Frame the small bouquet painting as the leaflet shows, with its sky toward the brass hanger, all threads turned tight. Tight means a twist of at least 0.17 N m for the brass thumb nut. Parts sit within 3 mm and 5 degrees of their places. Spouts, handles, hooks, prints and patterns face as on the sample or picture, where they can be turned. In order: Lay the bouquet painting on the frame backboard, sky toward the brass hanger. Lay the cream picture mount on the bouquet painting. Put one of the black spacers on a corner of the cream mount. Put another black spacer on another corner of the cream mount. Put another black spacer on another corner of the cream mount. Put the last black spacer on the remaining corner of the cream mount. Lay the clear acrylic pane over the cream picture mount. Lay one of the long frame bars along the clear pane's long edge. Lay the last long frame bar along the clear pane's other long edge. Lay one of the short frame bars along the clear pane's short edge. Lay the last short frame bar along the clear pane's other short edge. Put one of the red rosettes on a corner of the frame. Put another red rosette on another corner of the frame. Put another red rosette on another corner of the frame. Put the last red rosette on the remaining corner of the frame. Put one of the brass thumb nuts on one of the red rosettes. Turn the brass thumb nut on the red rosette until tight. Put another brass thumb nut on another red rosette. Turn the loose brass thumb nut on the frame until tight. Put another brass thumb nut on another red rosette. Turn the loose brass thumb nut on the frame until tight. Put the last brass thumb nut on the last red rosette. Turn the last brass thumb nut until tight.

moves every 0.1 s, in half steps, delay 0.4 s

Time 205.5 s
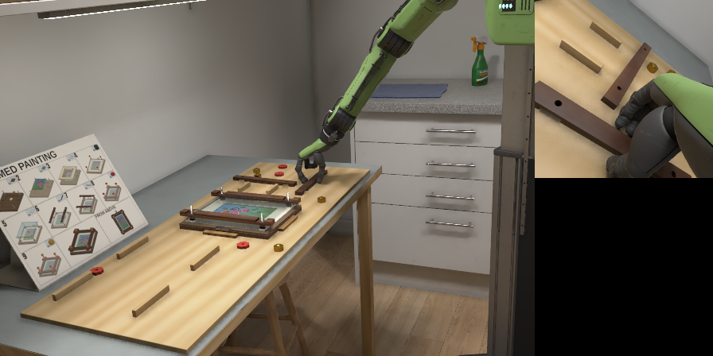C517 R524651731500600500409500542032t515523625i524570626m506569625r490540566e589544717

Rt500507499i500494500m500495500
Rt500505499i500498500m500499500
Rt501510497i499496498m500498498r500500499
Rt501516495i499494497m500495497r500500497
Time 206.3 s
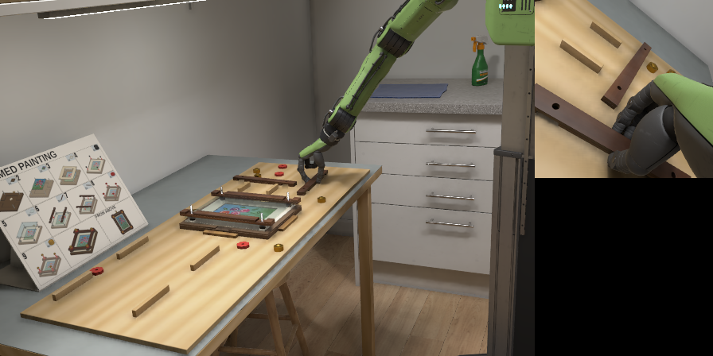C517 R524651731500600500409500542021t515527625i524562626m506563625r490540566e589544717

R496484502r500500497
R494468505500502500500
R494450508501506498500r500501497
R494442508503506499500
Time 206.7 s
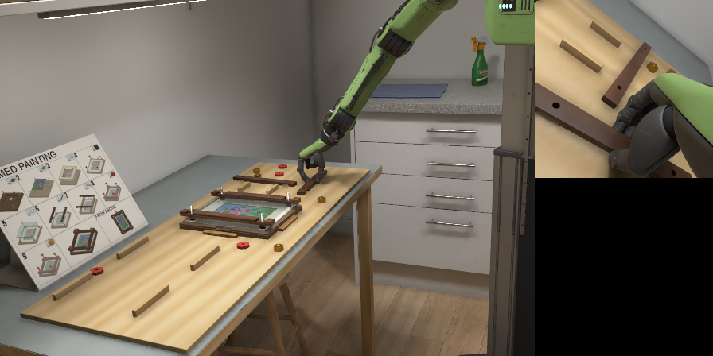C517 R524651731500600500409500542019t515528625i524562625m507563625r490540562e589544717

R496444502502506497500
R502454494501506496500t502516495i499491497r500501498
R507468490501506496500
R508480491
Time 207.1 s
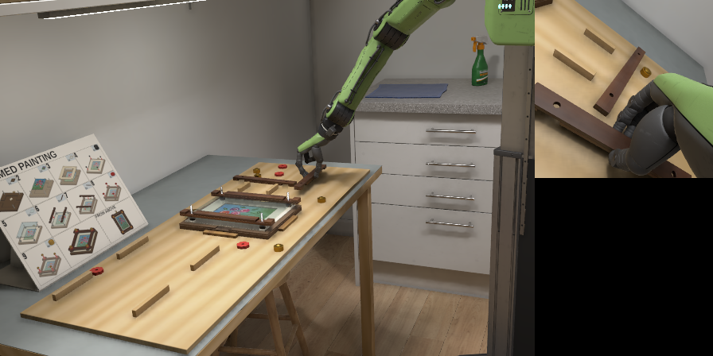C517 R523643733501600501411500545019t515529625i524562626m507563625r490541558e584532721

R506490495r499502499
R504496498
R501498498500500500500
hold
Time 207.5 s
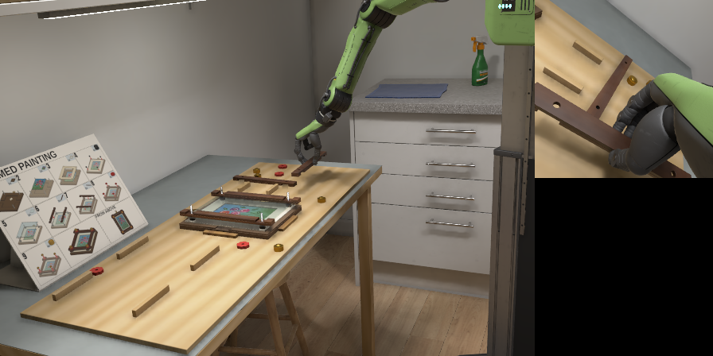C517 R523635732503600502412502548019t515528625i524562626m507563625r490542556e576521722

R498498496
R490494479501500503500
R480486455503500507500
R470480431505500511500
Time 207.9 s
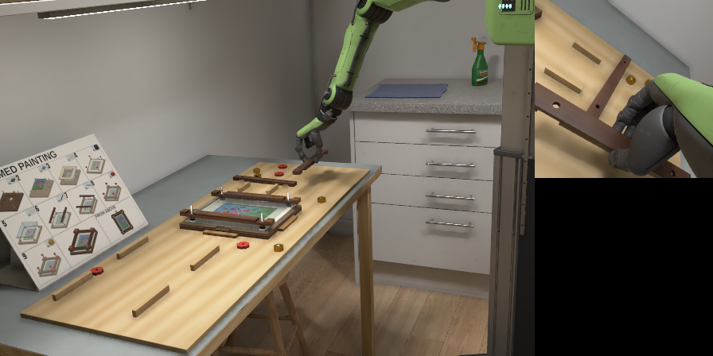C517 R523634731504600502413502549019t515528625i524562626m507563625r489544555e575520722

R466474416504500515500
R466474406503500517500
R467476404503500517500
R466480406503500514500
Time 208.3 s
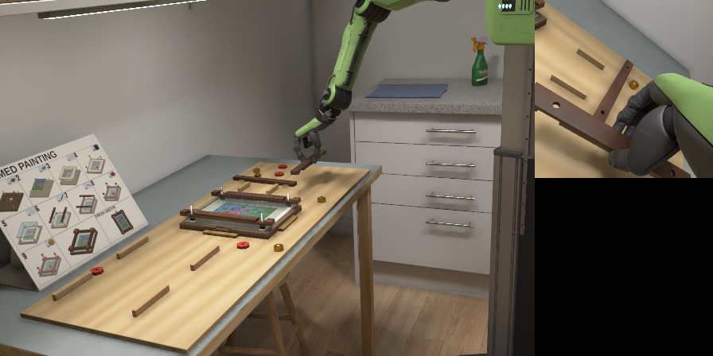C517 R520632725500600503413499549019t515528625i524562626m507563625r489544555e572518720

R463484406502500511500
R461490405503502509500
R461494405502504504500
R464498404503504499500
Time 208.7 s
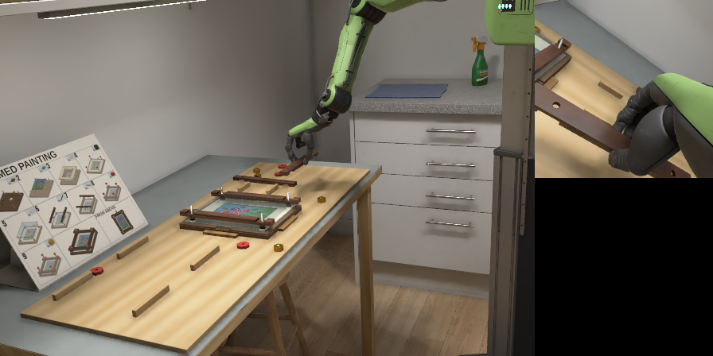C517 R512627705489599506414487549019t515528625i524562626m507563625r489544555e572524719

R467500404502502494500
R468504402498500492500
R468508402495498489500
R470512403492494490500
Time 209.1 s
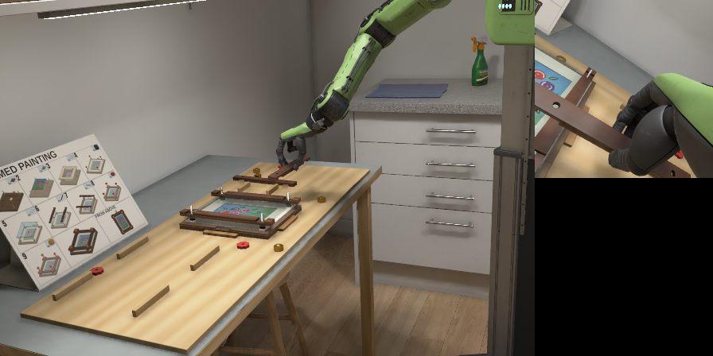C517 R504625685484598509415482550019t515528625i524562626m507563625r489544555e578545711

R472516410491492489500
R482524434492494490500
R490530462494496491500
R495520482
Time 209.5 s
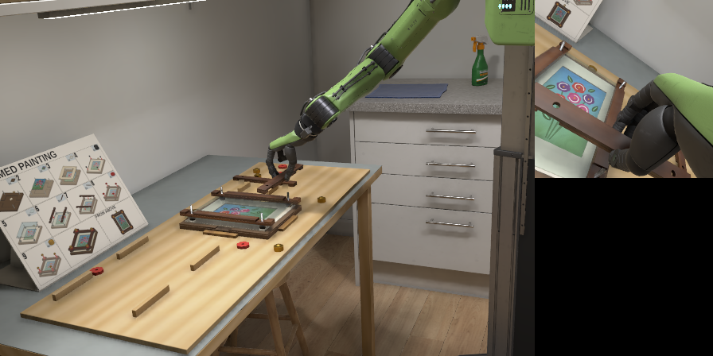C517 R498627664492599507414489550019t515528625i524562626m507563625r489544555e577562694

hold
R502500501
hold
hold
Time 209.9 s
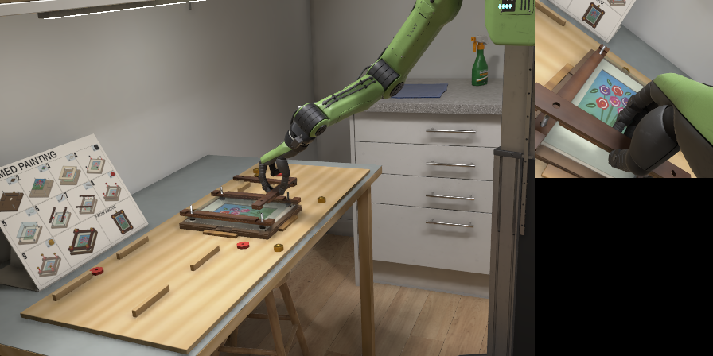C517 R494632651498600502412498547019t515528625i524562626m507563625r489544555e575568683

Rt503516496m499492497
R499504502
R498510503
R498512503
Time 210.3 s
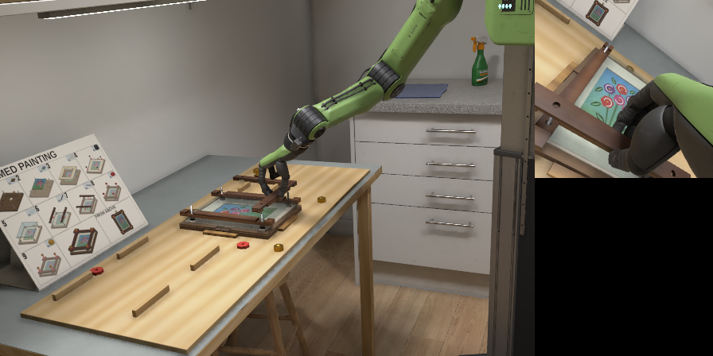C517 R494633651498600502412498547019t515528625i524562626m507563625r489544555e575568683

R499512502499500497500
R500514500
R500512500
R499512502498500499500
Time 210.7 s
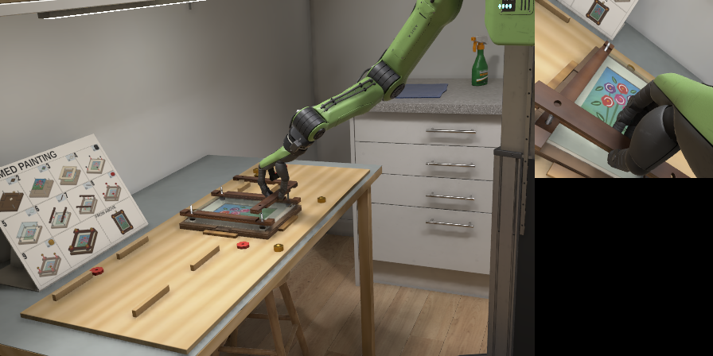C517 R494634651499600501412498547019t516528625i524562626m506562625r489544555e575568682

R500512500
R500510500
hold
hold
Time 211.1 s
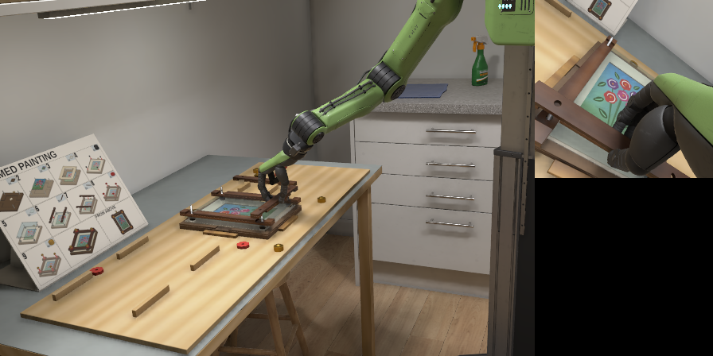C517 R494637652500600501412500547019t516528625i524562626m506562625r489544555e575569681

R500498500
R503488499502500501500
R502482501
R502480501502500501500
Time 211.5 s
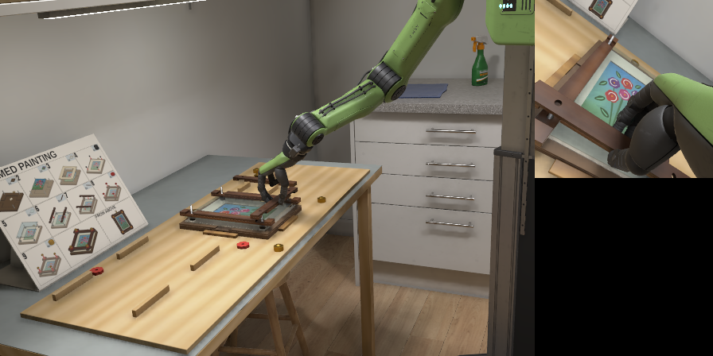C517 R494638652500600501412500547019t516528625i524562625m506562625r489544555e575569680

R501486498t501517495m500494497
hold
R500500500500500500500
R500500500
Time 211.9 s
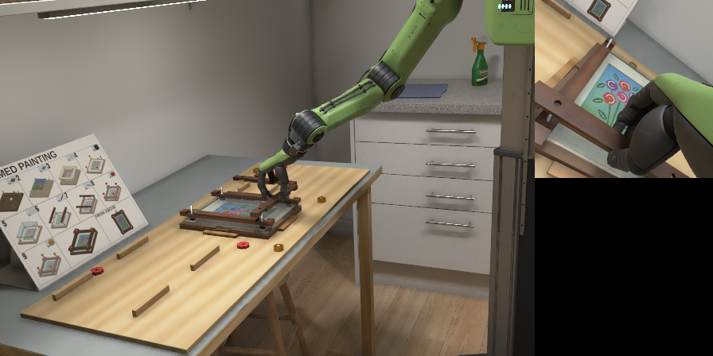C517 R494635652499600502412498547019t516528625i524562625m506562625r489544555e575568682

hold
R500500500499498502500
R500500500499496502500
R500500500499496502500
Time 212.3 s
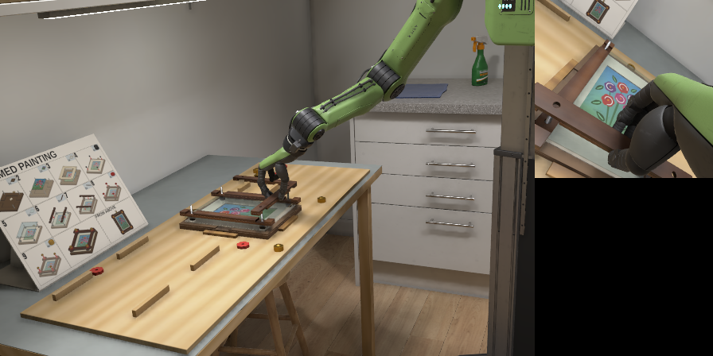C517 R494634652499600502412498547019t515528625i524562625m507562625r489544555e575568682

R500500500499496502500
hold
hold
hold
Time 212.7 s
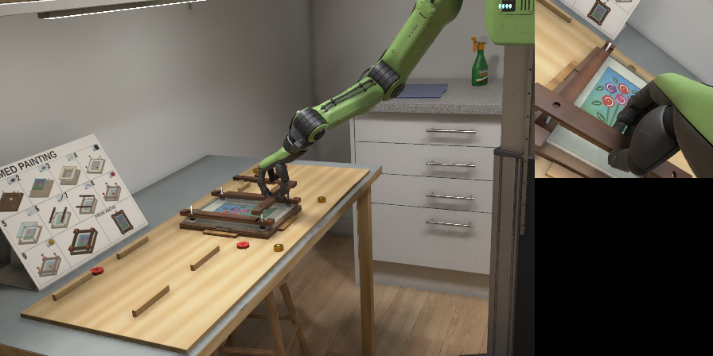C517 R494634651498600501411497545019t515528625i524562625m507562625r489544555e576568683

R501506498
R501512498498502499500
R501514498498502499500
R500512500
R499512502498500499500
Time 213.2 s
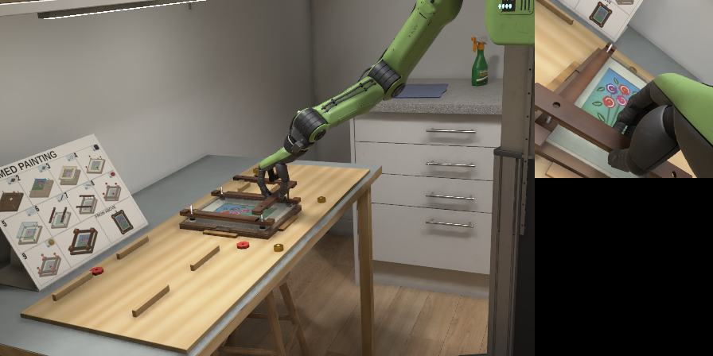C517 R494634652497600501410497544019t515528625i524562625m507562625r489544555e576568683

R500510500
R500506500
hold
hold
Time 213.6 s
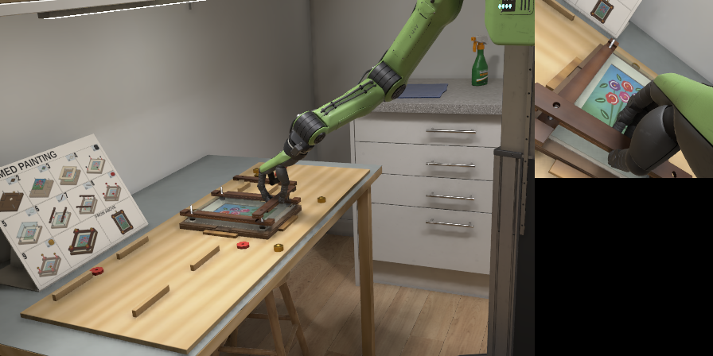C517 R494638652498600500411499545019t515528625i524562625m507562625r489544555e576569682

hold
R501510498499500497500
R501520498
R500520500499502497500
R500516500
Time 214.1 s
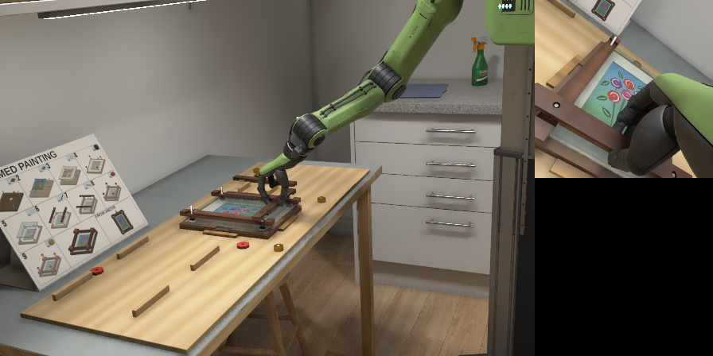C517 R494639652499600499411499545019t515528625i524562625m507562625r489544555e576569681

R500510500500500500500
hold
hold
R499504502
